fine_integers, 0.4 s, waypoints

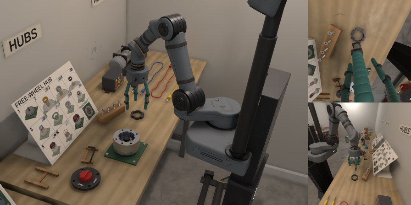R 482 1 111, -1 0 -100, -42 -91 0, 85. Base. Camera -206 1168 1013, 38 -75 -55, -87 -49 7
48155,77,11071,-30658,6734,133,8464,0,0,0

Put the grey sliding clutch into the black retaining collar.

50260,-5291,7184,-29814,9983,15,8467,-9,45,-3
